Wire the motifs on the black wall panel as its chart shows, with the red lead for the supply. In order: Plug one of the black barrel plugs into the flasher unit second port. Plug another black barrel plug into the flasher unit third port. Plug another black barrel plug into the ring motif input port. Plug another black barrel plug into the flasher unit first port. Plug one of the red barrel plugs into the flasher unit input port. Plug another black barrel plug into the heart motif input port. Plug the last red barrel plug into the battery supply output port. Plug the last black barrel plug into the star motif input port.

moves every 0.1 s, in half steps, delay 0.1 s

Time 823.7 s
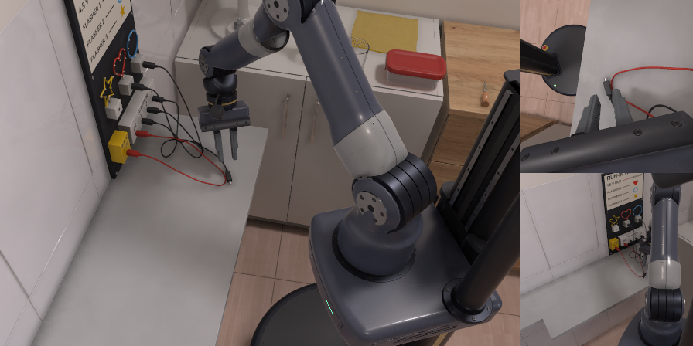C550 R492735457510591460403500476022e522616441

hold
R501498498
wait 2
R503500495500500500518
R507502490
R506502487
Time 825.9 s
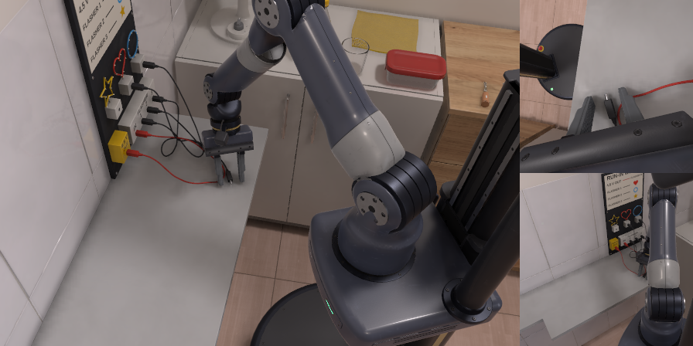C550 R494747450510591460403500476040e518620442

R494500513
R497502508
hold
hold
R500502500500500500460
hold
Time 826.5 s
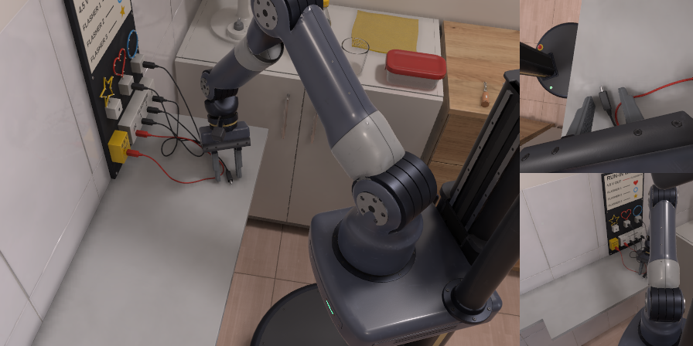C550 R493747453510591460403500476040e517621444

hold
hold
hold
R501502498
hold
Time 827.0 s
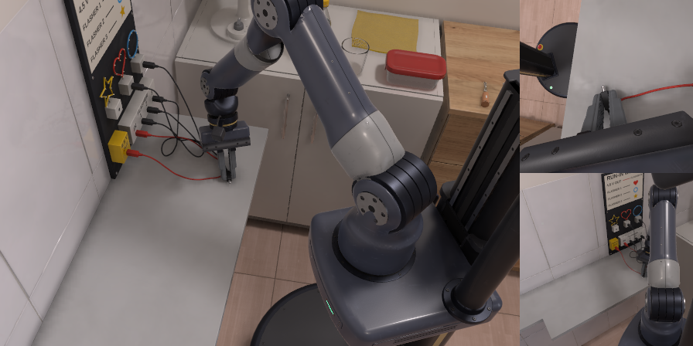C550 R492747453510591460403500476011e517621444

hold
R501500498
R501492498
R501480498
R501460498500506500500
R498442499500514500500
R494430498500530500500
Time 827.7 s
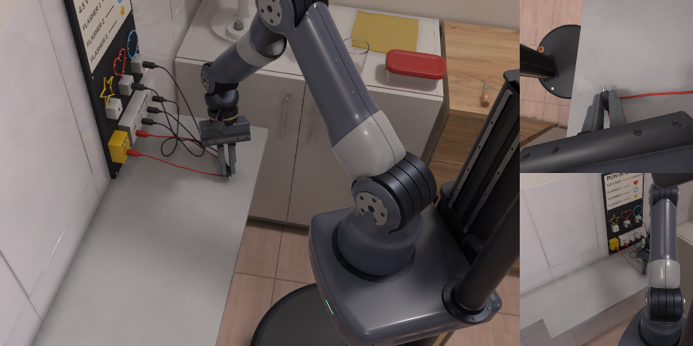C550 R492739453508591460402500481011e521616441

R487426498500546500500
R481428499499556502500
R477432499499562502500
R474438499498562499500
R469444499498562499500
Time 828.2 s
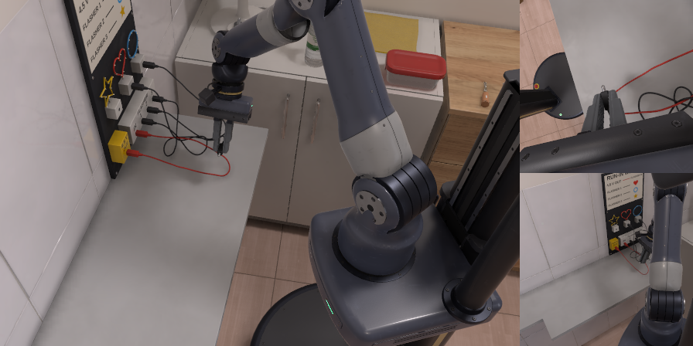C550 R487721453489591461404500528011e530606434

R467450499499562502500
R464452500499564502500
R460458499500564500500
R454464500500564500500
R448472501499564502500
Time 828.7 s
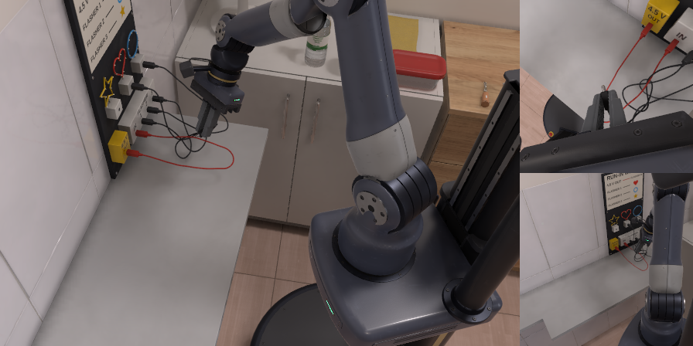C550 R476708453467591475442501581011e538597422

R443476503499564502500
R437480501500562500500
R433482503502562501500
R430482504501558503500
R429482505499552502500
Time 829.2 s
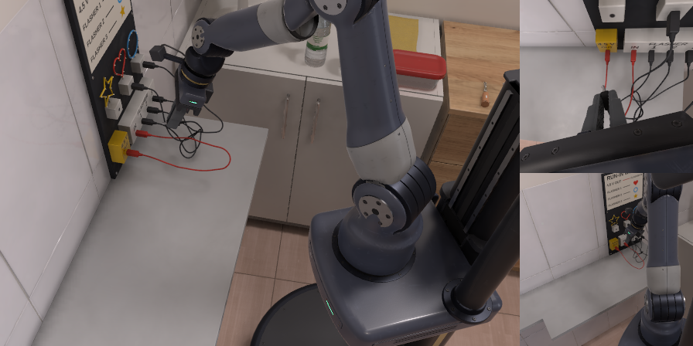C550 R460703454459591496492500600011e536595416

R433486506500540500500
R440492508500524500500
R458496505499512502500
R475498505
R489498502
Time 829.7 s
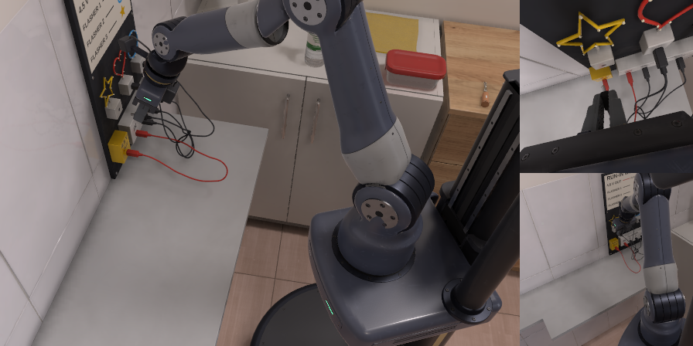C550 R444701456459591507518501598011e528598415

hold
hold
hold
hold
hold
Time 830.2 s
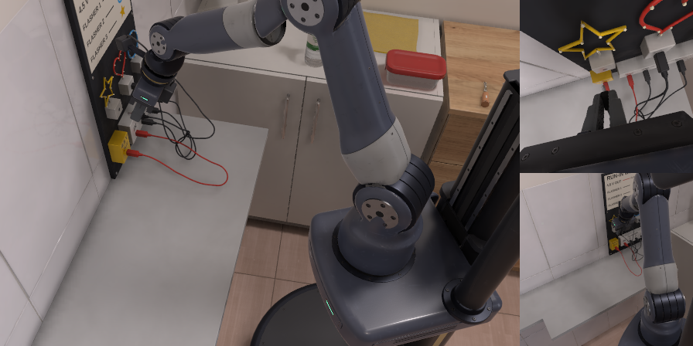C550 R443701456459591507518501598011e527599415

hold
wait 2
R500498500
R494498508
R488500514
R484500513
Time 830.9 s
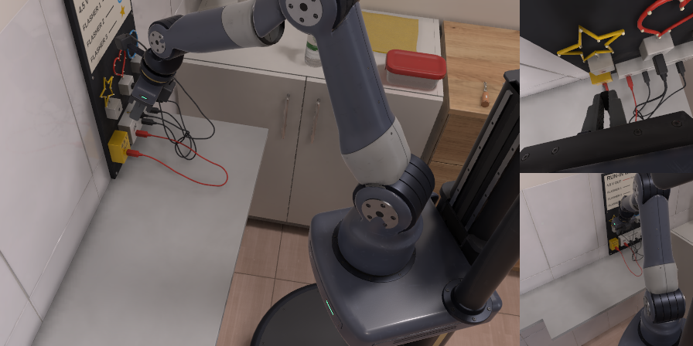C550 R442701457459591507518501598011e527599416

R484498509
R487498506
R491500503
R492498502
R490498501
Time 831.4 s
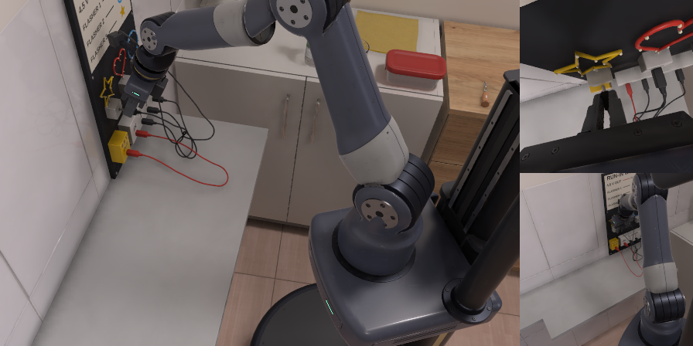C550 R439701459459591507518501598011e524601417

R490498501
R486496503
R482496502
R481496504
hold
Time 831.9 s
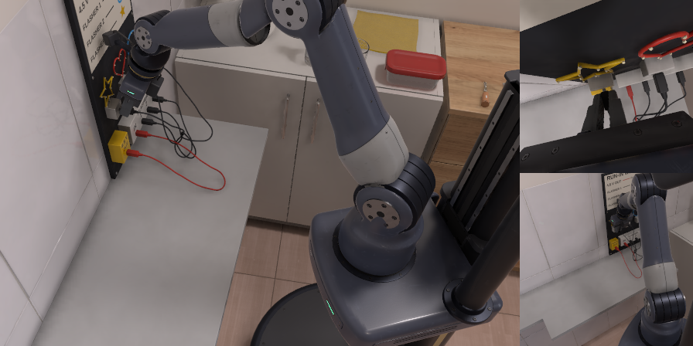C550 R437701459461592506518501598011e522603418

R487496501
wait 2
R494498501
R497498501
R500498500
R503498499
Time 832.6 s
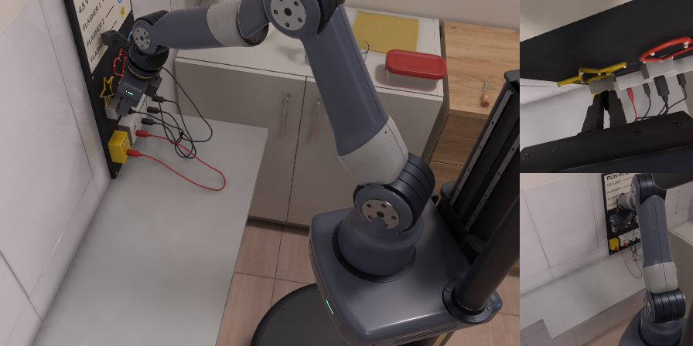C550 R436701459460591507518501598011e522603418

hold
hold
R503498499500500500539
hold
hold
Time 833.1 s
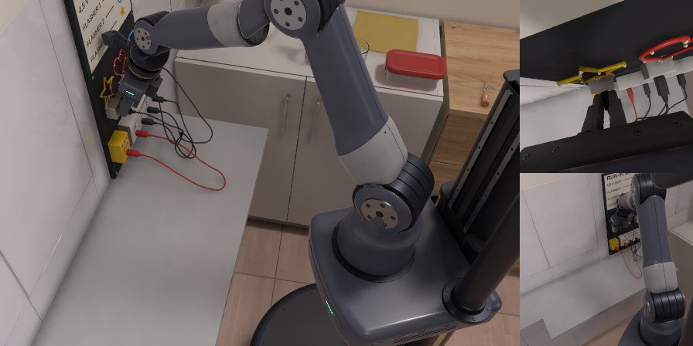C550 R436701459459591507518501598014e522603418

hold
hold
hold
hold
hold
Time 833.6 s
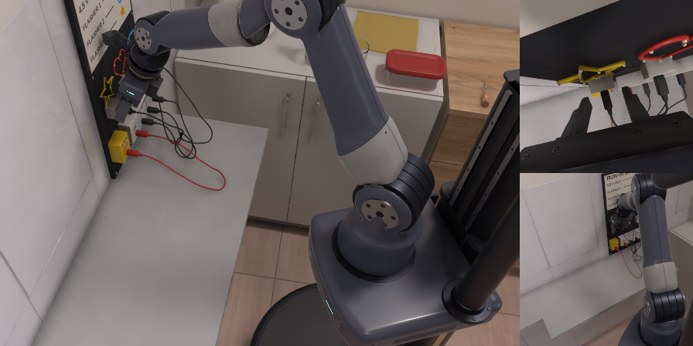C550 R436701459459591507518501598050e522602418

R504496498
R508488498
R517474497
R528462495
R544450491
R564442487
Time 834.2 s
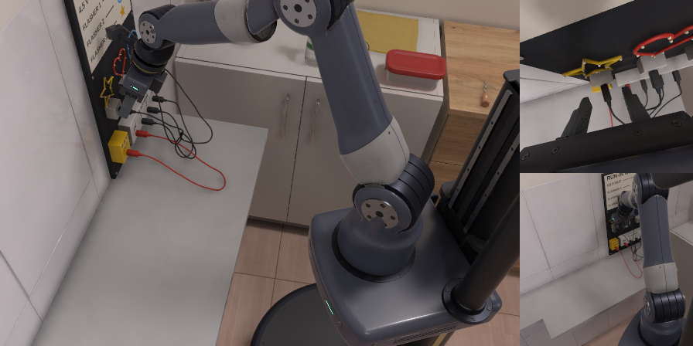C550 R441695459459591507518501598050e529598415

R578444485
R588450484
R580464484
R569474486
R550486490
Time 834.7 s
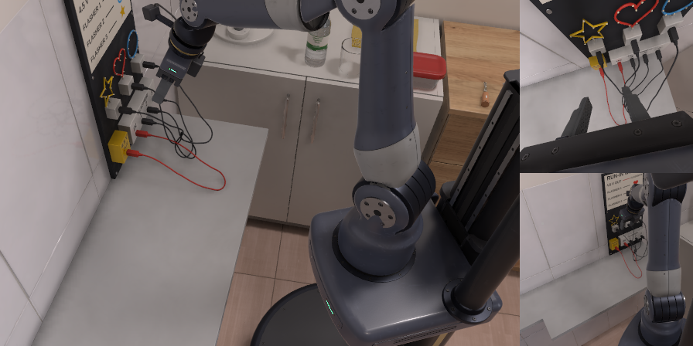C550 R460682455458591507518501598050e545590406

R533494493
R518498495
R508498498
hold
hold
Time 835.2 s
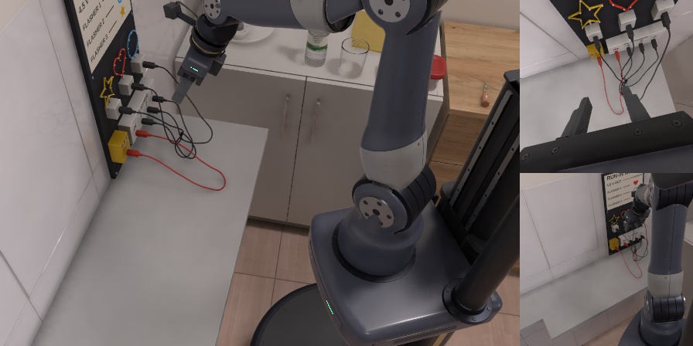C550 R468680453459591507518501598050e552588402

hold
hold
hold
hold
hold
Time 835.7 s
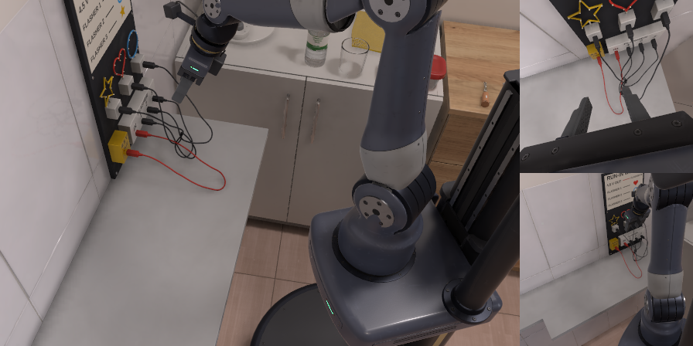C550 R468680453459591507518501598050e552588402

hold
hold
hold
hold
hold
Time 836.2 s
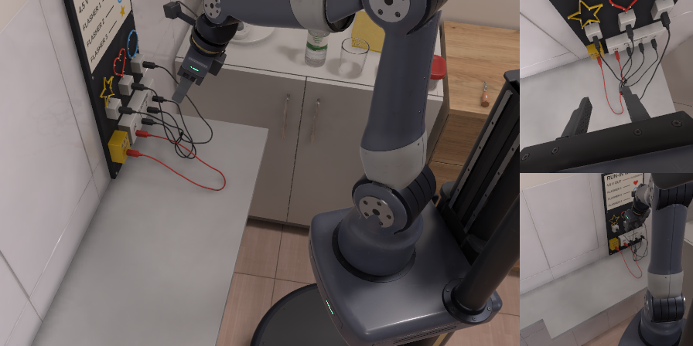C550 R468680453459591507518501598050e552588402

done
